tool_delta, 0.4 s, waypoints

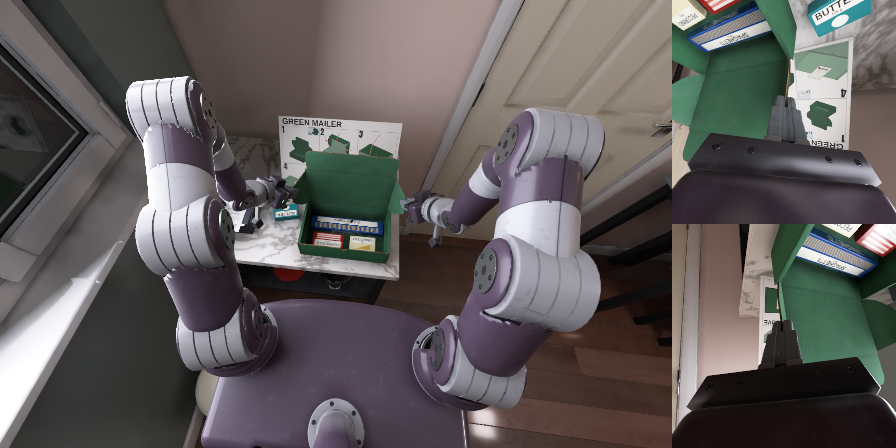R 209 663 461, -30 71 64, -91 0 -43, 2. L -133 662 504, 43 70 56, -78 -1 62, 2. Base. Camera 1648, 0 86 51, 100 0 0

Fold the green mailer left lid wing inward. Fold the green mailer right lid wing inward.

R497522502522501523498 L497478502478500477498 B500500500
